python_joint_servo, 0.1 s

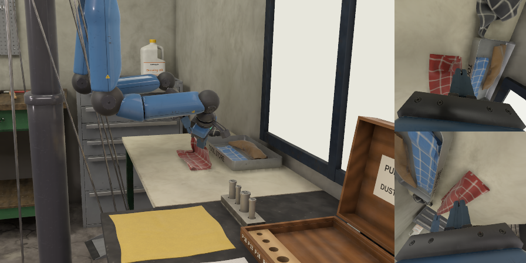R joints -1 -8 101 37 -87 -135, 410 -77 893, 9 60 -79, -66 -56 -50, 2. L joints -14 -16 113 -4 -71 -81, 427 147 895, 44 -4 -90, 89 -7 44, 2. Torso joints 786. Base. Camera -31 -1522 1289, 27 93 -23, 96 -28 1
right.servo_j([-0.013, -0.131, 1.770, 0.645, -1.525, -2.365])
right.gripper.move(0.002)
left.servo_j([-0.237, -0.278, 1.978, -0.069, -1.245, -1.408])
left.gripper.move(0.002)
torso.move(0.786)
base.move(0.000, 0.000, 0.000)

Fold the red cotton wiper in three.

right.servo_j([-0.012, -0.131, 1.773, 0.638, -1.528, -2.363])
right.gripper.move(0.000)
left.servo_j([-0.217, -0.275, 1.976, -0.068, -1.254, -1.431])
left.gripper.move(0.006)
